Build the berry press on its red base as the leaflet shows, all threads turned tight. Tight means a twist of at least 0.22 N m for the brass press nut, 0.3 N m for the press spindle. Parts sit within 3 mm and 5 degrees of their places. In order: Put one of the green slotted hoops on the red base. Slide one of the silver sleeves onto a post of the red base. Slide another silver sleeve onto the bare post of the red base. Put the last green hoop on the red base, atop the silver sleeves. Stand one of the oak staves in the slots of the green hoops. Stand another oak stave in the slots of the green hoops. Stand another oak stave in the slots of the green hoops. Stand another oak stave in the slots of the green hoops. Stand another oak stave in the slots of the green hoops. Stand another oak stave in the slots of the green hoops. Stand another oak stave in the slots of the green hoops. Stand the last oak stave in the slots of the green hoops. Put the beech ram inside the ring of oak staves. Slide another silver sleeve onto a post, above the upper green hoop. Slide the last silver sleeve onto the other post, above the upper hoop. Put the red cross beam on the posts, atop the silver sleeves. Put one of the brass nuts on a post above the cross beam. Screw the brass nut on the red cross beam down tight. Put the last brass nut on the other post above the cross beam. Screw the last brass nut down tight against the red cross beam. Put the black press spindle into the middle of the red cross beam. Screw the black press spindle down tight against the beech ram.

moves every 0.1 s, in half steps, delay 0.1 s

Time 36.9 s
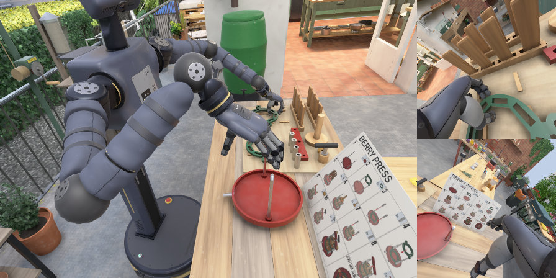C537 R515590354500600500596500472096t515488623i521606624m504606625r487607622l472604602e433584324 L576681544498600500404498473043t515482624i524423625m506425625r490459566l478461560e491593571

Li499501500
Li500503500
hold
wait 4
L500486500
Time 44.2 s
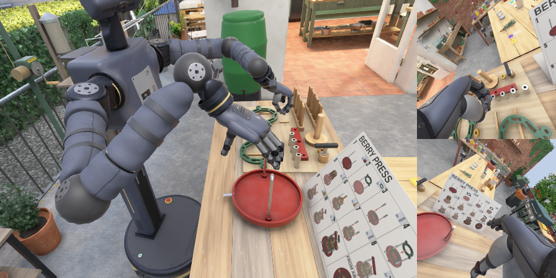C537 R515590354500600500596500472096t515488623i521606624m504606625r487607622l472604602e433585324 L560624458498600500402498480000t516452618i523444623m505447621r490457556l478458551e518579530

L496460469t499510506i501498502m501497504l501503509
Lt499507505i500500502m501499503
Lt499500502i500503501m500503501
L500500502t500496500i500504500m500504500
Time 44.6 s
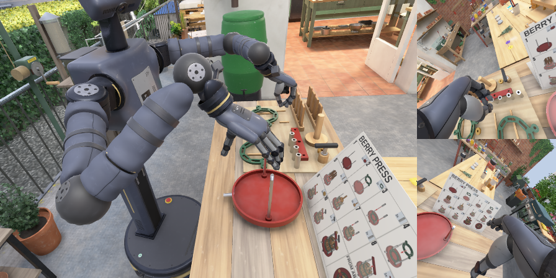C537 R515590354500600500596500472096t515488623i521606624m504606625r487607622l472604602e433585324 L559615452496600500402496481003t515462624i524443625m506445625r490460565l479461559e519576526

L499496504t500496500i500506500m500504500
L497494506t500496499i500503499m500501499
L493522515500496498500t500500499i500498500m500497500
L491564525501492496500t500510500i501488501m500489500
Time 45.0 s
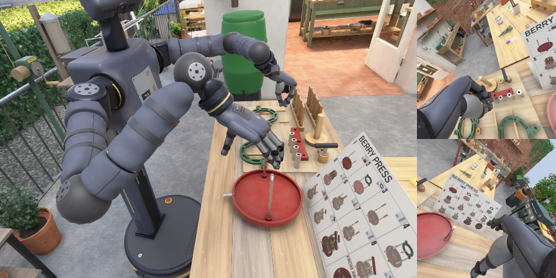C537 R515590354500600500596500472096t515488623i521606624m504606625r487607622l472604602e433585324 L559615453497600500402497481000t515458624i524448625m506448625r490460566l479461560e519577528

L489600535503486494500t500519500i500484500m500485500
L486616540503482494500t500519501i500484500m500483501e490550522
L484624542503482493500m500488500
L482624539503482493500
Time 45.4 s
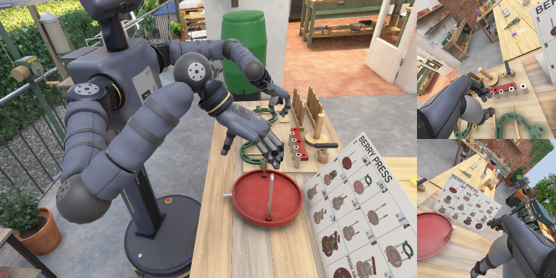C537 R515590354500600500596500472096t515488623i521606624m504606625r487607622l472604602e433585324 L557637461500600501405501470029t515475625i524431626m506431625r490460566l479461560e517588533

L485618538503482493500
L487610536501484494500e484548507
L488594530501488496500
L492576523
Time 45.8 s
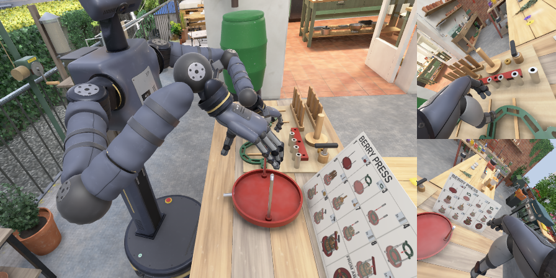C537 R515590354500600500596500472096t515488623i521606624m504606625r487607622l472604602e433585324 L554662469505600504409506459036t515479625i524428626m506427625r490460566l479461560e513599535

L494554511500498498500
L497532506
L500516500
L500506500
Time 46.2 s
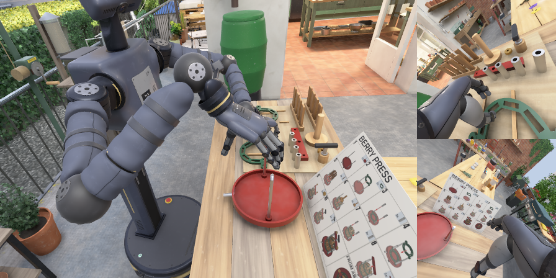C537 R515590354500600500596500472096t515488623i521606624m504606625r487607622l472604602e433585324 L553672471506600504410507457036t515479625i524428626m506427625r490460566l479461560e512604535

hold
hold
hold
L500506500
L500516500
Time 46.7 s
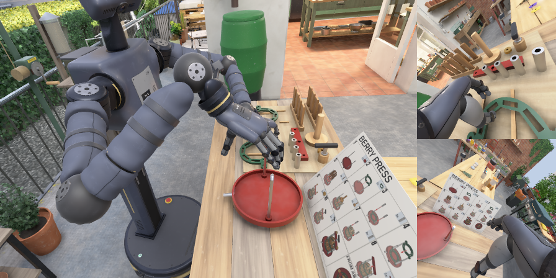C537 R515590354500600500596500472096t515488623i521606624m504606625r487607622l472604602e433585324 L553673471506600504410507457036t515479625i524428626m506427625r490460566l479461560e512604535

L498528502500498500500
L498532502
L498526500e500506492
L500518500
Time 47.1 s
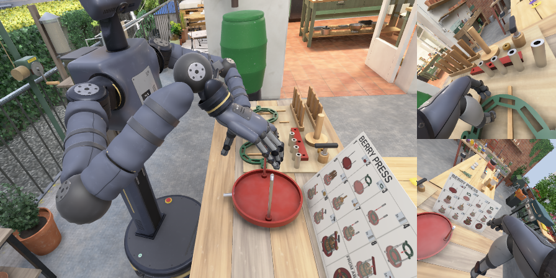C537 R515590354500600500596500472096t515488623i521606624m504606625r487607622l472604602e433585324 L552679471506600504410507456036t515479625i524428626m506427625r490460566l479461560e511607533

hold
hold
Lt500494500i500505500m500504500
Lt500493500i500506500m500505500
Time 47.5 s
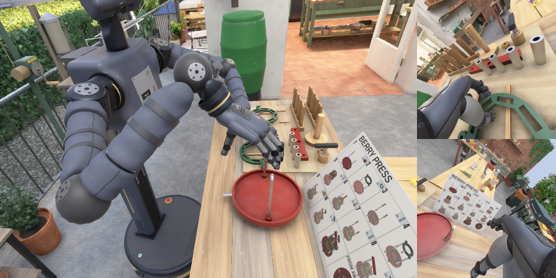C537 R515590354500600500596500472096t515488623i521606624m504606625r487607622l472604602e433585324 L552680471506600504410507456035t515478625i524429626m506428625r490460566l479461560e511607533

Li500506500
Lt500494499i500506499m500505500
Lt500497499i500502499m500505500
Lt500500499
Lt500493498i499504499m500502499
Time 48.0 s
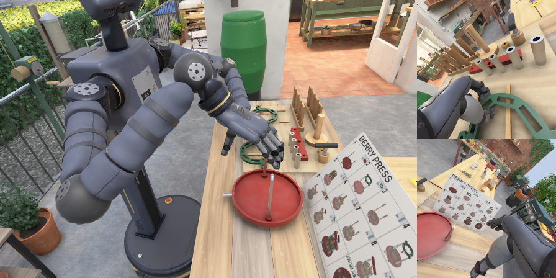C537 R515590354500600500596500472096t515488623i521606624m504606625r487607622l472604602e433585324 L553680471506600504410507456024t515474624i524434625m506435626r490460566l479461560e511607533

Lt502478493i498511497m499507496r500499498l500500498
Lt504465487i497517495m499513494r500500497
Lt504464484i497518494m499515493l501500497
Lt504465485r500500497l501499497
Li498519493m500516493r500500497
Ll500500498
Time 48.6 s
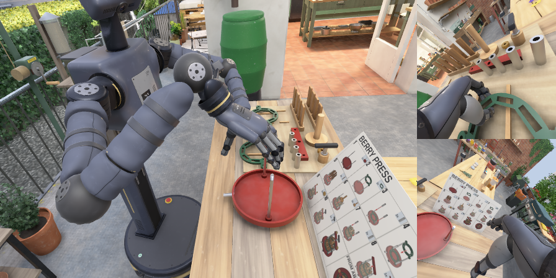C537 R515590354500600500596500472096t515488623i521606624m504606625r487607622l472604602e433585324 L552680471506600504410507456020t515470624i523435625m506435625r490460562l479460556e511607533

Lr500500497l500500498
hold
L500498500r500499497l500499498
L500488500
